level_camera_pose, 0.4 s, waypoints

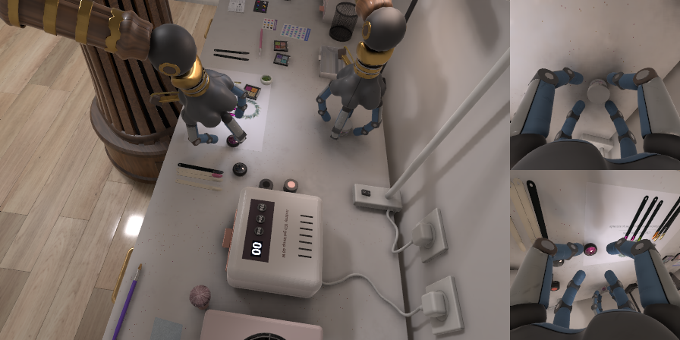R -32 617 528, 30 93 23, 68 -37 63, 66, tips 0 -43 179, 43 0 179, 0 42 178, -42 0 179. L 283 657 588, 0 100 0, 50 0 87, 68, tips 0 44 179, 44 0 178, 0 -44 179, -44 0 179. Camera 1442, 6 84 54, 100 -7 0
R492654382530593523568463563066t500500500i500500500m500500500r500500500 L571664397500600500550500587068t500500500i500500500m500500500r500500500

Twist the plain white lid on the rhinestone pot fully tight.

R490654382540586531561449561066t500501500m500499500
